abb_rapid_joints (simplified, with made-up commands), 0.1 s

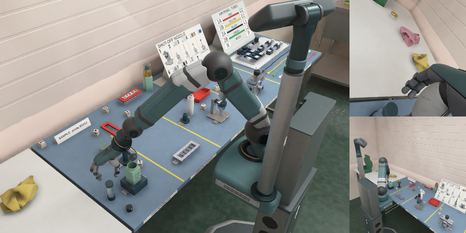R joints -47 27 106 10 0, 448 439 131, 0 -1 -100, 68 73 -1, 44, tips 15 17 125, 24 76 126, 6 76 125. Torso joints 609. Base. Camera -285 953 1058, 50 -63 -60, -78 -62 0
MoveAbsJ [-47.1,27.4,106.0,10.0,-0.2], v10, fine, tool0;
g_MoveTo 44.0;
Set_thumb [15.2,17.2,124.6];
Set_index [23.8,76.0,125.9];
Set_middle [6.1,76.4,125.2];
Set_torso [608.9];
Set_base [0.0,0.0,0.0];

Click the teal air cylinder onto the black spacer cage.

MoveAbsJ [-47.2,27.9,106.4,8.6,-0.2], v60, fine, tool0;
g_MoveTo 44.4;
Set_thumb [15.2,16.5,124.5];
Set_index [23.8,75.9,125.9];
Set_middle [6.1,76.8,125.2];
Set_base [0.1,0.0,0.0];
